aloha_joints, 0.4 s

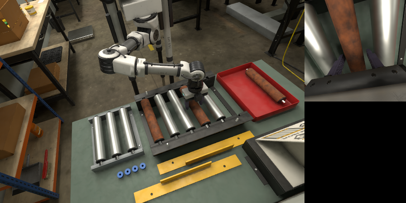R joints 46 102 -96 118 99 -79 70, 659 93 80, -1 1 -100, -1 100 1, 64. Torso joints 613. Base. Camera 1137 -170 768, -65 8 -76, 28 95 -15
[0.810, 1.782, -1.672, 2.061, 1.722, -1.381, 1.216, 0.59, 0.613, 0.000, 0.000, 0.000]

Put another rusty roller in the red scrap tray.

[0.810, 1.775, -1.679, 2.063, 1.713, -1.376, 1.217, 0.28, 0.613, 0.000, 0.000, 0.000]
